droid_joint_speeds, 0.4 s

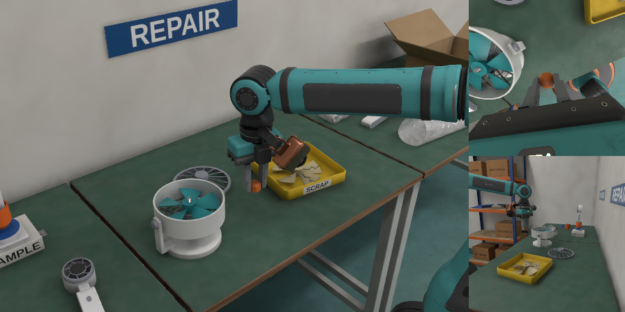R joints -30 -18 118 0 80 -141, 411 200 943, 0 -1 -100, -16 -99 1, 27. Camera -307 732 1559, 71 -47 -52, -56 -83 0

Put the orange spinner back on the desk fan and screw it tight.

[-0.23, 0.32, -0.36, 0.00, 0.03, -0.03, 1.00]
